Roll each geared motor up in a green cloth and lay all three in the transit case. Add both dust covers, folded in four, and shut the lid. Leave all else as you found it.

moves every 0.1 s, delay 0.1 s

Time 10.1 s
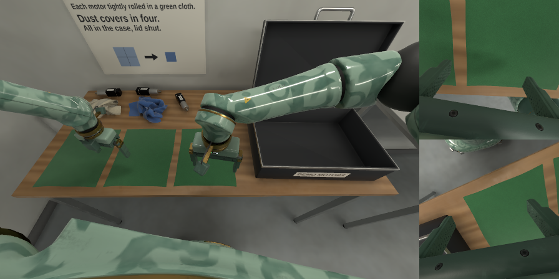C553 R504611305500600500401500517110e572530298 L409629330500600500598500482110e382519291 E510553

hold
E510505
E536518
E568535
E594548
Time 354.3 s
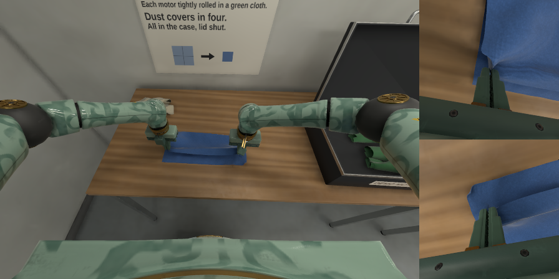C554 R532647336500600499400500507002e587557302 L455646344500600499600500493002e408558300 E500554

R500504492484499500500 L499503485484499501500
R499504492484499501500 L499503485484499501500
R499504494490499501500 L500504487490499500500
R500506495 L500505491
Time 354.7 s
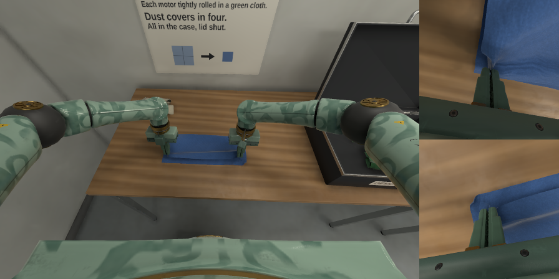C554 R532649333499597477400500506002e581560303 L455648337499597477600500494002e413561301 E500554

R500507496 L499506492499500500500
R500506497 L499507493500500500500
R500505499503500500500e501498500 L500506496503500500500
R500505499506500500500 L500504498506500500500
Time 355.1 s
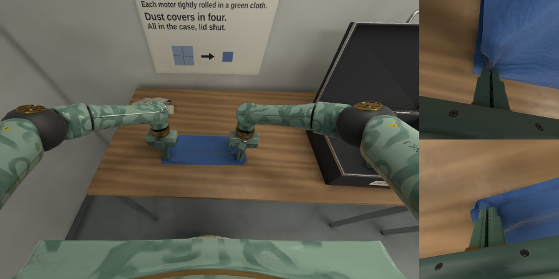C554 R532652331499597476400500505002e580562303 L454651334499597476600500495002e413562301 E500554

R500504499507500500500 L500504499507500500500
R500504499506500500500 L500504499506500499500
R500502500504500500500 L500502500504500499500
hold
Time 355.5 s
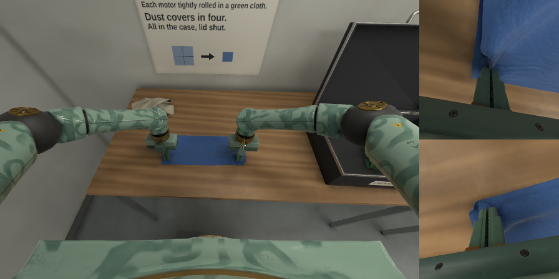C554 R532654331499599485400500505002e582562302 L455653334500599485600500495002e410563300 E500554

hold
hold
hold
R500494500498500500500 L500494500498500501500
R500488500496500500500 L501489501496500501500
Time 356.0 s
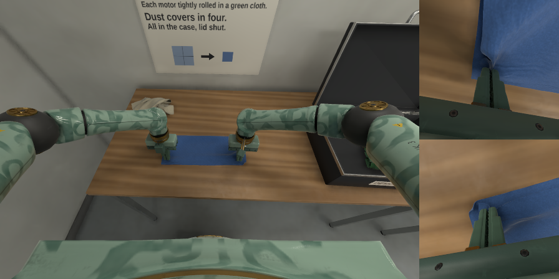C554 R532654331499599485400500505002e582562302 L454652334500599485600500495002e409563299 E500554

R500486501495500500500 L501486502495500500500
R501486500495500500500 L500487501495500500500
R500486500495500500500 L500487501495501501500
R500487499495500500500 L500487501496500501500
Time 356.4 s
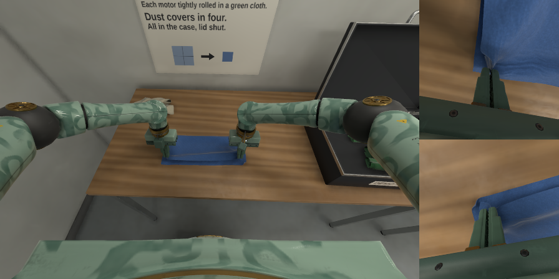C554 R533648332499598479400500505002e582559303 L455647335499598478600500495002e410560300 E500554

R501492496 L500491497
R501496493 L499496493499500500500
R501498492 L499498491
R500499492 L499499492
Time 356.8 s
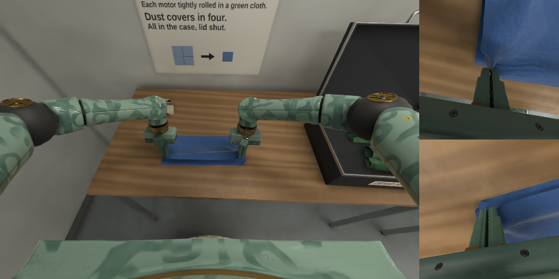C554 R533645330499597475400500505002e583558303 L455644334499597475600500495002e410558301 E500554

R500504494 L499504494
R500508496 L500508496
R501510497 L500510497
R501510497 L500510497
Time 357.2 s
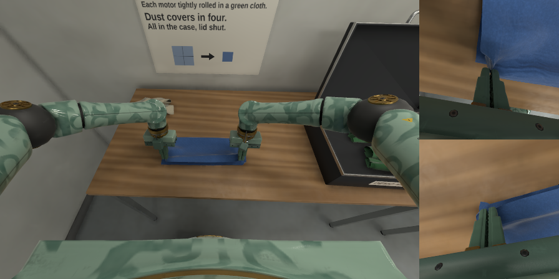C554 R533647328499597475400500505002e584558303 L454646331499597475600500494002e409559300 E500554

R500510499503500500500 L500510498503500500500
R500510500506500500500 L500510500506500500500
R500510500507500499500 L500510500507500500500
R500509500507500499500 L500509500506500500500
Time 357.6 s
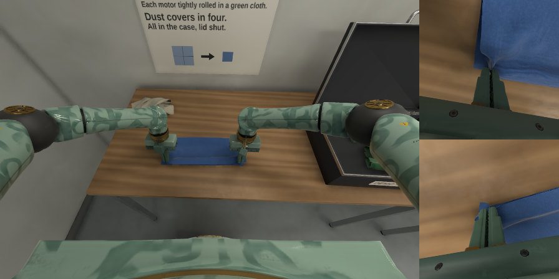C554 R533652328499598480400500505002e584561302 L454651331499598480600500495002e409562299 E500554

R500505500 L500505500504500500500
hold
R500500500
hold
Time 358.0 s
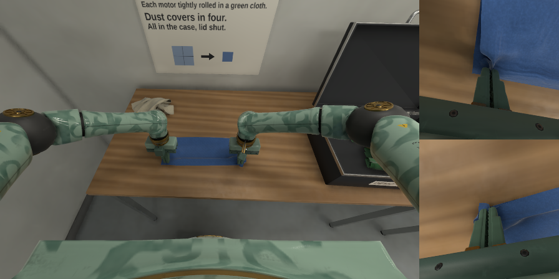C554 R533654328500599485400501505002e584561302 L454653331499599485600501495002e407563299 E500554

R500500499500500500510 L499500500500500500510
R502500499502500500508 L498501499502500499508
R504501499503500501507 L497501499503500499511
R504501499503500501500 L495501499503500500500
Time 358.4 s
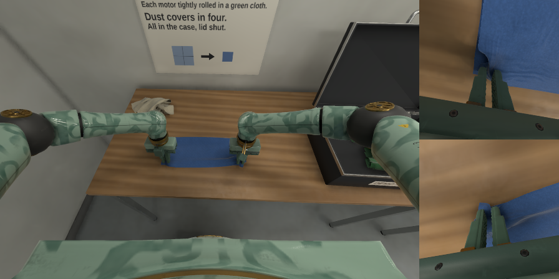C554 R533654327500599487400501505010e585561301 L454653331499599487600500495010e407563298 E500554

R504501500503500500516 L495501499503500500516e494496499
R505500500503500500500 L495501499504501499500
R505500500504500500509 L495499500504500499509
R504499499504500500500 L496499499503500500500
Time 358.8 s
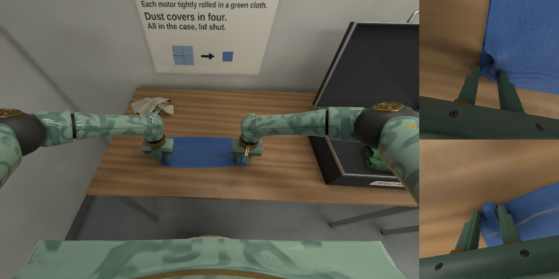C554 R535654327499600491400500505036e588561300 L452653331500600492600500494037e404561297 E500554

R505498499503500500500 L496498500503500500500
R504492500503500500500 L497492500503500500500
R502485500504500500500e507487501 L498485500503500500500
R501481499504500500500 L499482499503500500500
